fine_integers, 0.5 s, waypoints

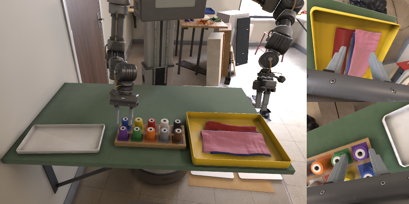R 493 -356 110, 33 -17 -93, -45 -89 0, 46. L 598 252 138, 39 -20 -90, 84 -31 44, 50. Base. Camera 1175 -445 664, -79 26 -55, 30 95 1
49264,-35632,10994,29193,-6957,5622,4647,59798,25192,13771,22383,15476,3002,4996,0,0,0

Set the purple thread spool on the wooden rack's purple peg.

45706,-29601,15032,29766,-5133,5939,8278,59756,25247,13737,22381,15473,3001,4996,11,0,-1
